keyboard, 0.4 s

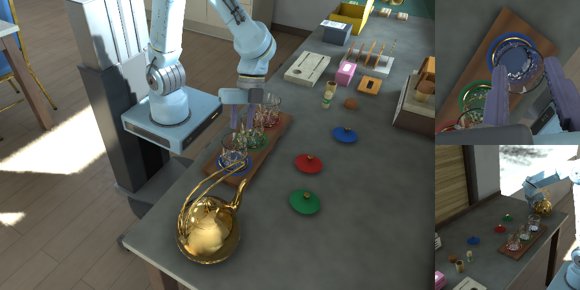R 79 483 605, -6 91 -42, -95 -18 -26, 32. Camera 660, 0 68 73, 100 -1 0

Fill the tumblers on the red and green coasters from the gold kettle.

> a40 r65 s57 k9 q9 j3
